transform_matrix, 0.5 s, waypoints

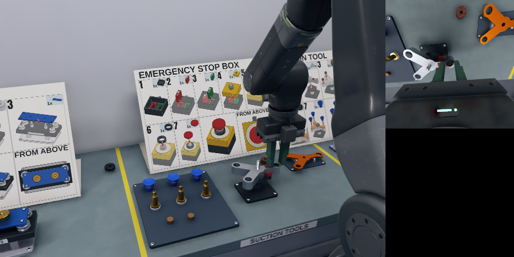R 400 -231 85, 0 0 -100, -40 -92 0, 24. Base. Camera 8 401 548, 67 -59 -46, -67 -75 -1
matrix: 0.917 -0.400 0.001 0.400 -0.400 -0.917 0.003 -0.231 0.000 -0.004 -1.000 0.085; gripper: 0.024
base: 0.000 0.000 0.000

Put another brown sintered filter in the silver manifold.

matrix: 0.917 -0.400 0.000 0.402 -0.400 -0.917 0.004 -0.223 -0.001 -0.004 -1.000 0.108; gripper: 0.034
